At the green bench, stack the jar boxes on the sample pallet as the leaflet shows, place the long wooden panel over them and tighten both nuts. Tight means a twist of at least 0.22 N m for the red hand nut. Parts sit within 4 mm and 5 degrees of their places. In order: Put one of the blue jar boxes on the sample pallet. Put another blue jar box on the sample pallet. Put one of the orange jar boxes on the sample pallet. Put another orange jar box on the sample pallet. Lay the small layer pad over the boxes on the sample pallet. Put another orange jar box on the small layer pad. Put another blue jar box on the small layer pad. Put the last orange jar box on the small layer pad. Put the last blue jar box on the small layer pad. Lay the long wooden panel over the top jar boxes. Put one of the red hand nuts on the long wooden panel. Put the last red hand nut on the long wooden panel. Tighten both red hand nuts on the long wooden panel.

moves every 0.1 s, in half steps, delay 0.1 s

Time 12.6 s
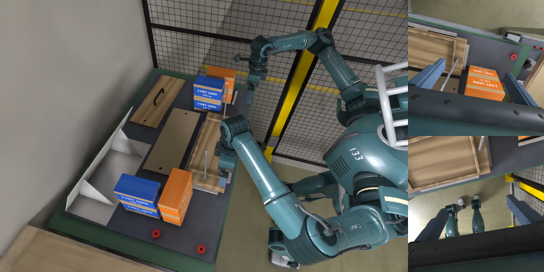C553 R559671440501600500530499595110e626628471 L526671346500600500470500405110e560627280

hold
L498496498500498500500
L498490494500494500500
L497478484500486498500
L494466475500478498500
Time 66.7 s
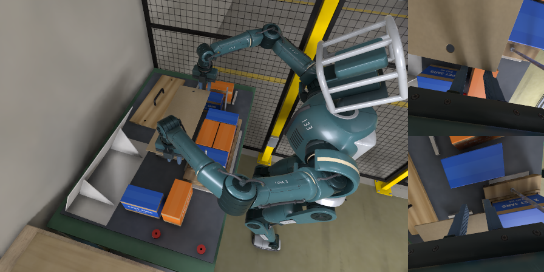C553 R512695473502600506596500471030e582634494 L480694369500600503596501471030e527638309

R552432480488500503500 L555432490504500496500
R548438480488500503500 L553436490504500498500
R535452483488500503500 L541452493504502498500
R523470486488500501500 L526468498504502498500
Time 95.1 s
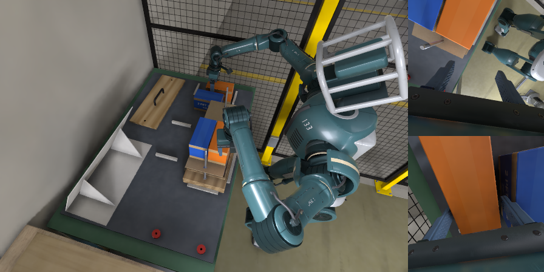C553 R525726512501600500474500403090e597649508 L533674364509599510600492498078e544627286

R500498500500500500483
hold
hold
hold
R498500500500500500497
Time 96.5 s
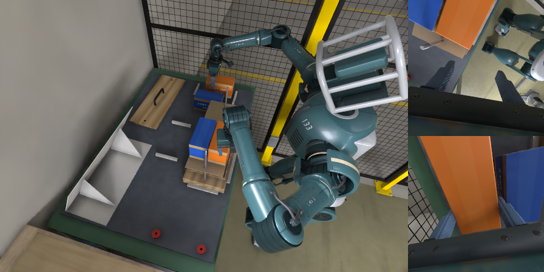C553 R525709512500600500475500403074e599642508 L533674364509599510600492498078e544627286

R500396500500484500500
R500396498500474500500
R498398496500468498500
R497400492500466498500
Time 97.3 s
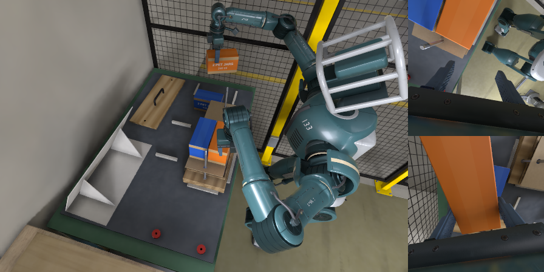C553 R523671505500600500513500401074e597629503 L533674364509599510600492498078e544627286

R485454409500464500500e480468470
R488460405500464500500e478472468
R490464405500464500500
R490464405500464500500
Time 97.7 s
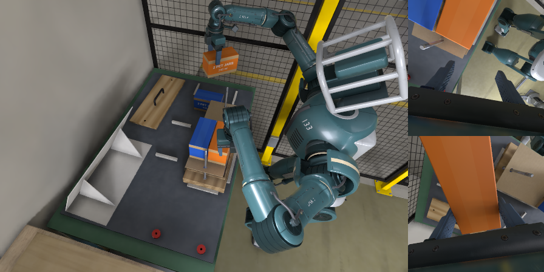C553 R519660482500600500543500410074e592622495 L533674364509599510600491498078e544627286

R490464403500464500500
R492466401500464500500
R494466401500466500500
R496468401500466500500
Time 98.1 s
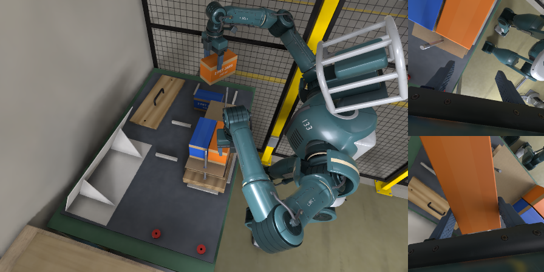C553 R517652461500600500565500424074e586617486 L533674364509599510600492498078e544627286

R496472401500464500500
R496480401500464500500e472482446
R497494409500468500500e476486452
R499506418500472500500
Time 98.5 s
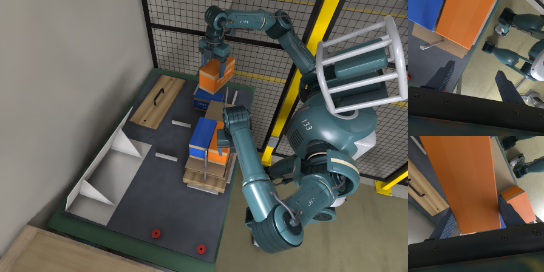C553 R516648440500600501583501444074e580614475 L533674364509599510600492498078e544627286

R499524434498474498500
R500540450500476500500
R499556466500476500500
R500562478500476500500
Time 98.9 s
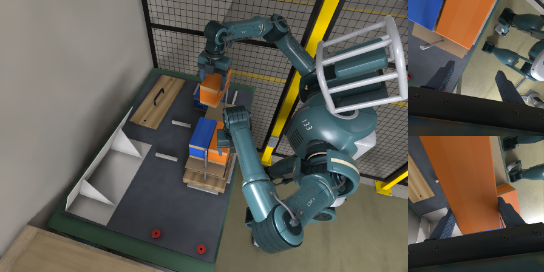C553 R516655429500600501591500459074e576615471 L533674364509599510600492497078e544627286

R501552490500482500500
R500534496500488500500
R500518500
hold
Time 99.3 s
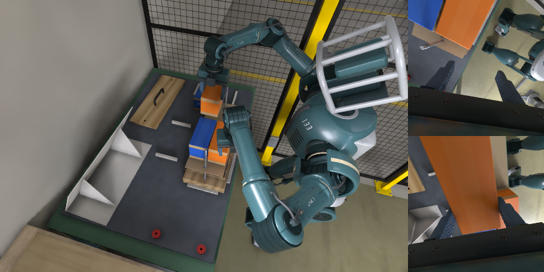C553 R516665427500600501595500470074e574620473 L533674364509599510600492498078e544627286

hold
R500498500
R500500500
R500510500500500498500
R500524500
R498542500
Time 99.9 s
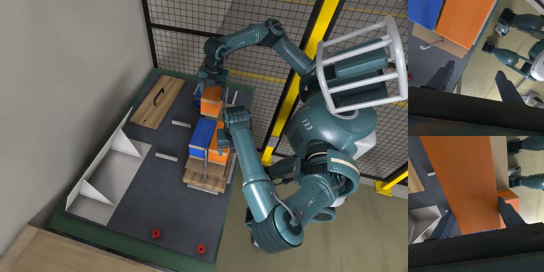C553 R516666427501600501595500470074e574621473 L533674364509599510600492498078e544627286

R498558500e495518510
R500568500e495520512
R502568500
R500560500
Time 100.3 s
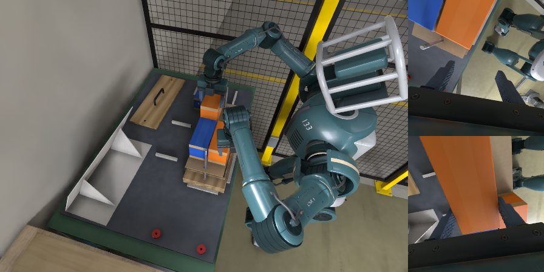C553 R516678427501600501595499470074e572625475 L533674364509599510600492498078e544627286

R500548500
R500534500
R502524500
R500516502
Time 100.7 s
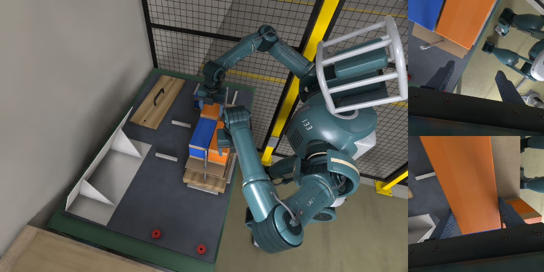C553 R516689427501600500595499470074e571630477 L533674364509599510600492498078e544627286

R500510500500500500508
R500506500
hold
hold
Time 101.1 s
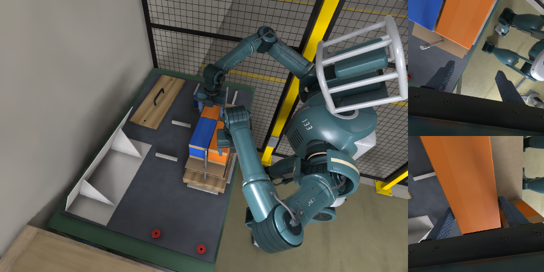C553 R516691427501600500595499470082e571630478 L533674364509599510600492498078e544627286

hold
hold
R500486500
R500470500
R500454502498504500500
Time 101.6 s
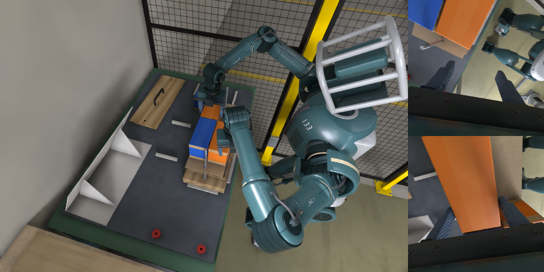C553 R516688427501600500595499470082e571629477 L533674364509599510600492498078e544627286

R497444508498510500508
R494448524496520502500
R489460541494530504500
R485474557494534504500
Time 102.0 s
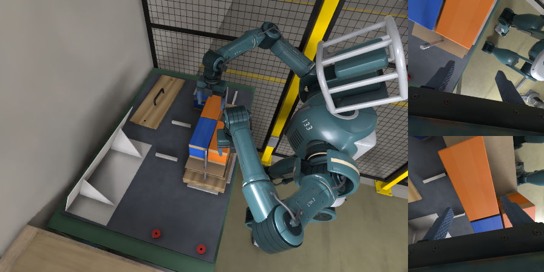C553 R515678432499600497590499457090e574626480 L533674364509599510600492498078e544627286

R485482565494536504500e526494530
R484490569494536504500e528496532
R486494571494536506500
R486498571494536506500
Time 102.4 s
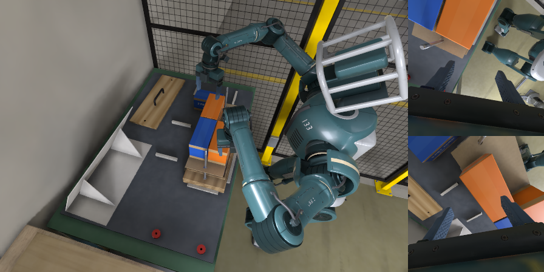C553 R512675445496600493577499437090e579625485 L533674364509599510600492498078e544627286

R488502571496536506500
R492506572496536506500
R494510572496536506500
R498516570495536508500
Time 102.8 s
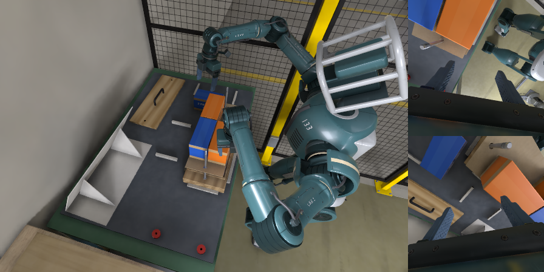C553 R510676460489599491557499418090e585627492 L533674364509599510600492498078e544627286

R501522568497536508500
R503530566497538508500
R505538563497536508500
R505546557497536508500e532514527
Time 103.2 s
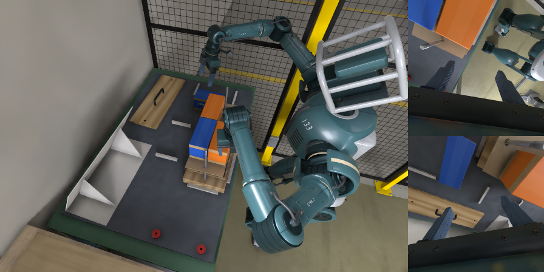C553 R510681475481598493532500405090e592631500 L533674364509599510600492498078e544627286

R504552550499536508500
R503556540499536508500
R501564534499536508500
R500568526501536508500
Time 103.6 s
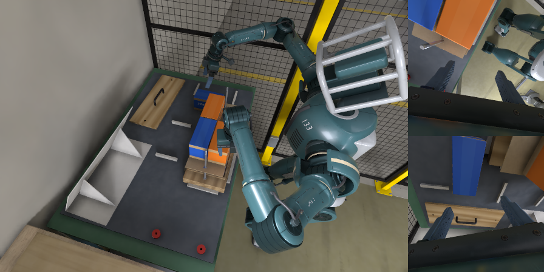C553 R511695486474596499502500400090e599636506 L533674364509599510600492498078e544627286

R500570520501536508500
R499566514501534508500
R499558510502530506500
R500542504502522506500
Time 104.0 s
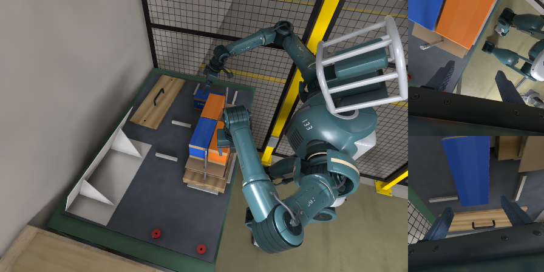C553 R512708489469595507480500402090e599639507 L533674364509599510600492498078e544627286

R500528500500514504500
hold
R500502502500502500500
Re500492498
